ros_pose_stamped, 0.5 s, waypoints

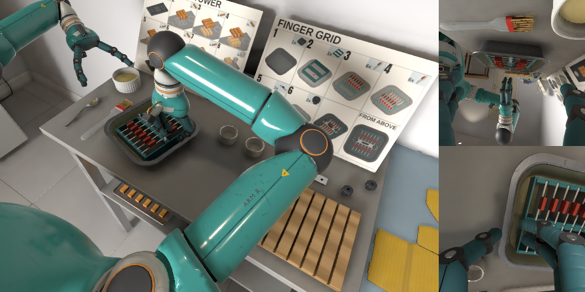R 461 -107 95, 2 7 -100, 23 97 7, 25, tips 0 -22 145, 12 20 147, -12 21 147. L 604 165 123, -41 -77 -49, 90 -44 -5, 126, tips 0 75 146, 12 -73 146, -12 -73 146. Camera 68 -328 594, 61 15 -78, 29 -96 4
right_pose: {position: {x: 0.4611, y: -0.1070, z: 0.0947}, orientation: {x: 0.116, y: 0.993, z: 0.034, w: 0.005}}
right_gripper: {position: 0.0251}
right_thumb: {thumb_x: 0.0000, thumb_y: -0.0217, thumb_z: 0.1452}
right_index: {index_x: 0.0115, index_y: 0.0204, index_z: 0.1465}
right_middle: {middle_x: -0.0115, middle_y: 0.0206, middle_z: 0.1468}
left_pose: {position: {x: 0.6044, y: 0.1646, z: 0.1234}, orientation: {x: 0.725, y: 0.467, z: -0.443, w: 0.247}}
left_gripper: {position: 0.1261}
left_thumb: {thumb_x: 0.0000, thumb_y: 0.0746, thumb_z: 0.1457}
left_index: {index_x: 0.0115, index_y: -0.0731, index_z: 0.1464}
left_middle: {middle_x: -0.0115, middle_y: -0.0726, middle_z: 0.1463}

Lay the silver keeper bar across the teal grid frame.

right_pose: {position: {x: 0.4845, y: -0.2346, z: 0.0851}, orientation: {x: -0.168, y: 0.986, z: 0.023, w: 0.005}}
right_gripper: {position: 0.0253}
right_thumb: {thumb_x: 0.0000, thumb_y: -0.0214, thumb_z: 0.1452}
right_index: {index_x: 0.0115, index_y: 0.0208, index_z: 0.1465}
right_middle: {middle_x: -0.0115, middle_y: 0.0210, middle_z: 0.1468}
left_pose: {position: {x: 0.6042, y: 0.1644, z: 0.1230}, orientation: {x: 0.725, y: 0.467, z: -0.443, w: 0.247}}
left_thumb: {thumb_x: 0.0000, thumb_y: 0.0747, thumb_z: 0.1458}
left_index: {index_x: 0.0115, index_y: -0.0733, index_z: 0.1462}
left_middle: {middle_x: -0.0115, middle_y: -0.0727, middle_z: 0.1463}
